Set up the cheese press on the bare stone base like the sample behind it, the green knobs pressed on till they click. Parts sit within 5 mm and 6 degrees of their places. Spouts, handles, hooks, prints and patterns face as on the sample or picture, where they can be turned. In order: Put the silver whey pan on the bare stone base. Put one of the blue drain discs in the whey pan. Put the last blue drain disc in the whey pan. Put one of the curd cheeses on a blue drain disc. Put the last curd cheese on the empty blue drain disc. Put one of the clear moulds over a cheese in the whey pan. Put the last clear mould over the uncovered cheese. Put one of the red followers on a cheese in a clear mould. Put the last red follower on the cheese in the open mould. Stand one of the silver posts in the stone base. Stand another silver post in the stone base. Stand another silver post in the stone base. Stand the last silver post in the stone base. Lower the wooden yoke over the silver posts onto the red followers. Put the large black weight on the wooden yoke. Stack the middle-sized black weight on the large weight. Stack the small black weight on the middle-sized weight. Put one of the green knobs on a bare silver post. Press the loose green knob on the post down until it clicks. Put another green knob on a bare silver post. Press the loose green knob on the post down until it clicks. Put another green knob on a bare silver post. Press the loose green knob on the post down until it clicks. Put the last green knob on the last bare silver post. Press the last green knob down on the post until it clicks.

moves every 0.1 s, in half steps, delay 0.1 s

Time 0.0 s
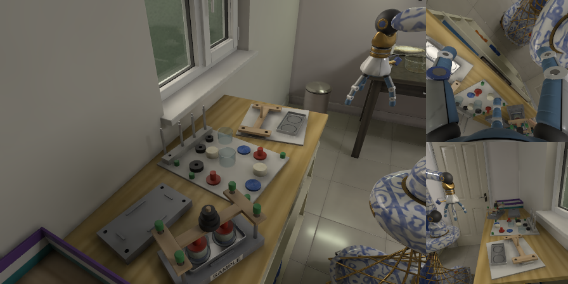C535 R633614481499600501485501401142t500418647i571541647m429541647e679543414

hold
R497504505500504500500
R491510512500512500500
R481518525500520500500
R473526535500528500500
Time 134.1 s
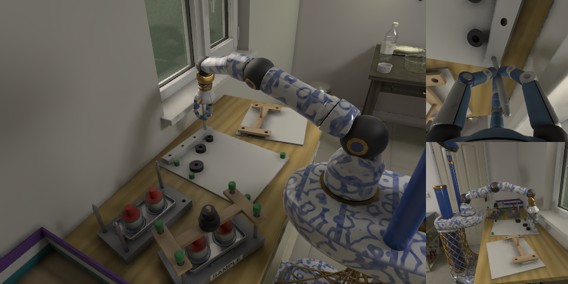C535 R482655528490599512436484575007t500491646i511506646m488507646e534579455

R497462462500490500500
R495472431500482498500
R489478406500476498500
R488486394498474498500
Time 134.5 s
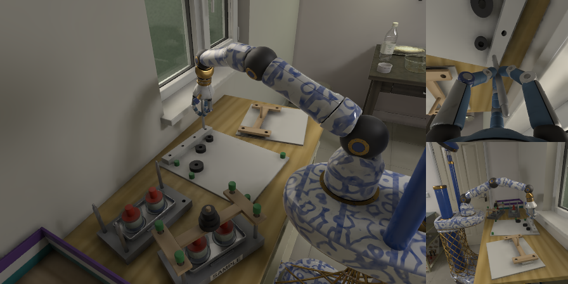C535 R481646520489599511430484570007t500491646i510506646m488506646e533567447

R490492392498472498500e498442429
R489496390497472497500e501450432
R489498390497472497500e507456439
R490500392498472498500
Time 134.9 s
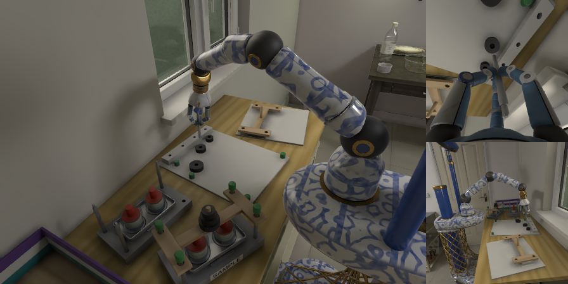C535 R478645496488599508417485554007t500491646i510506646m488506646e533553432

R487502390500472498500
R487502390499472496500
R488502392497472497500
R488504392498472498500
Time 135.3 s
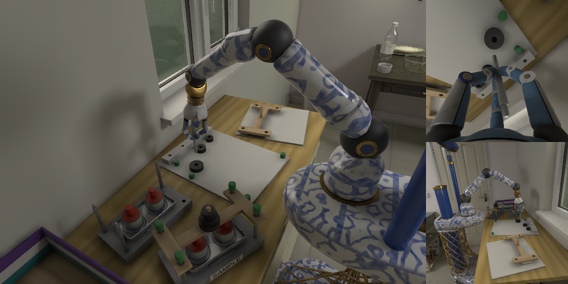C535 R475645471488599505407486535007t500491646i510506646m488506646e536545419

R490506392500472498500
R490506392499472496500
R488506392499472496500
R488508392500472498500
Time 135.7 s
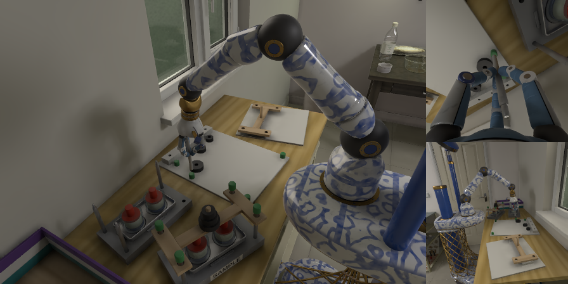C535 R472647447488599502402488514007t500491646i510506646m488506646e538541410

R488510394498472498500
R490514402498474498500i489495494e497502460
R491518424500480498500e492506467
R495518450500486500500e492508481
